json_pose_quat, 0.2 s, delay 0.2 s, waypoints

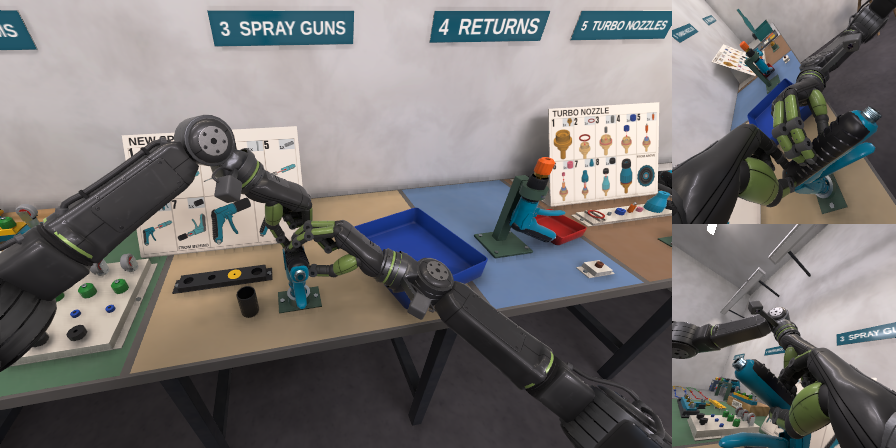R 485 -32 949, 18 93 -31, 42 21 88, 25, tips 15 26 124, 23 66 125, 7 66 125, -10 43 56, -22 42 51. L 538 -24 945, 1 0 -100, -16 99 0, 2, tips 16 -34 124, 16 -59 125, 6 -44 74, -10 -40 66, -21 -39 60. Base. Head -11 35. Camera 109 -18 1284, 80 -16 -58, -20 -98 0
{"right": {"position": [0.485, -0.032, 0.949], "rotation": [0.056, -0.230, -0.777, -0.583], "gripper": 0.025, "thumb": [0.015, 0.026, 0.124], "index": [0.023, 0.066, 0.125], "middle": [0.007, 0.066, 0.125], "ring": [-0.010, 0.043, 0.056], "little": [-0.022, 0.042, 0.051]}, "left": {"position": [0.538, -0.024, 0.945], "rotation": [0.007, -0.079, 0.997, 0.001], "gripper": 0.002, "thumb": [0.016, -0.034, 0.124], "index": [0.016, -0.059, 0.125], "middle": [0.006, -0.044, 0.074], "ring": [-0.010, -0.040, 0.066], "little": [-0.021, -0.039, 0.060]}, "base": [0.000, 0.000, 0.000], "head": [-0.199, 0.620]}

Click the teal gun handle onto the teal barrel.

{"right": {"position": [0.484, -0.032, 0.951], "rotation": [0.057, -0.230, -0.780, -0.579], "gripper": 0.011, "thumb": [0.019, 0.061, 0.110], "index": [0.021, 0.048, 0.119], "middle": [0.006, 0.049, 0.118], "little": [-0.021, 0.041, 0.052]}, "left": {"position": [0.539, -0.023, 0.943], "rotation": [0.007, -0.081, 0.997, 0.002], "gripper": 0.001, "thumb": [0.015, -0.035, 0.124], "index": [0.016, -0.059, 0.126], "middle": [0.006, -0.043, 0.074], "little": [-0.022, -0.039, 0.060]}, "base": [0.000, 0.001, -0.001]}
